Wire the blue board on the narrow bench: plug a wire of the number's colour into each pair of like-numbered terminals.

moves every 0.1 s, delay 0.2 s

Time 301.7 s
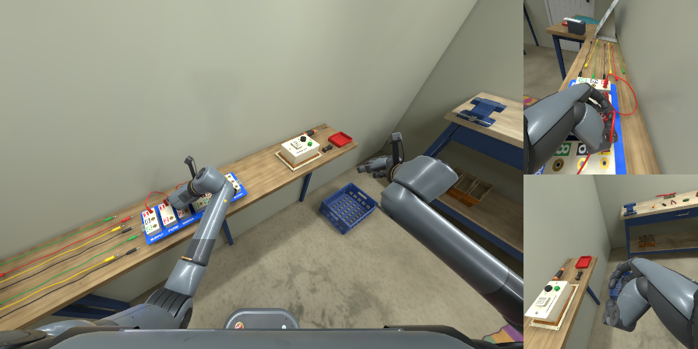C548 R582600351458569558588516545009t517528607i526564609m506544575r487540567e622589236 L419641351457570557566482573000t518462606i524451606m506455564r486458557e450623258 E500548

Lt501491496i500507495r500499499
hold
hold
L500500497
L500494497t500494497i500504497m500501501r500501502
L501494497t500502500i501495500m500501505r500501505
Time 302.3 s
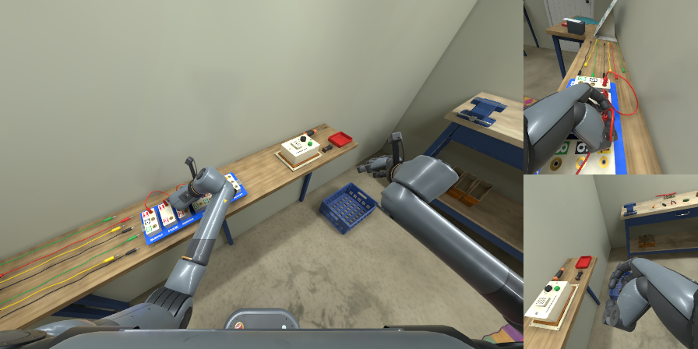C548 R582600351458569558588516545009t517528607i526564609m506544575r487540567e622589236 L419643351457571556566483573000t518461606i524451607m506455564r486457556e450623258 E500548

L501495496t499509502i501487501m500501510r500503507
L504495492t499510502i501486501r500501507
L508495488t499509501i501488501m500500506r500501505e499502491
L512493484t500504500r500500504
L514490481t500501500i500499501e499503486
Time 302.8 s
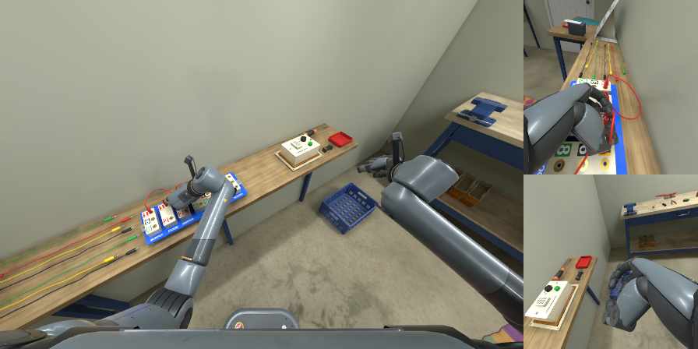C548 R582600351458569558588516545009t517528607i526564609m506544575r487540567e622589236 L420641350457571556566483573002t517467608i525441608m506456572r487459563e451623257 E500548

L516488479e500503485
L515488479i500502500e502503486
L513490483t500499500e503502489
L509493488e501501493
L504497494e499501497
